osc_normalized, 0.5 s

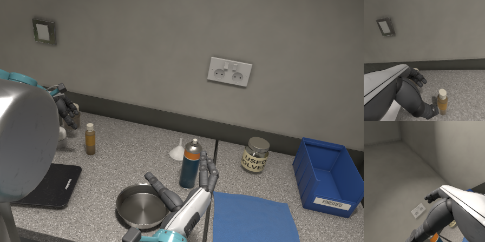R 452 45 279, 26 96 13, 90 -29 33, 96, tips 15 -12 123, 21 106 124, 4 106 125. L 388 512 143, 51 -17 -84, -31 -95 0, 62, tips 15 -8 124, 21 -85 125, 4 -85 125. Camera 157 -303 662, 55 66 -52, 81 -57 13

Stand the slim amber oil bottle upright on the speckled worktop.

[0.000, 0.000, 0.000, 0.000, 0.000, 0.000, -1.00, 0.000, 0.000, 0.000, 0.000, 0.000, 0.000, 0.000, 0.000, 0.000, 0.195, -0.072, -0.326, 0.000, 0.000, 0.000, -0.11, 0.000, -0.036, 0.000, 0.000, 0.029, -0.005, 0.000, 0.027, 0.000]
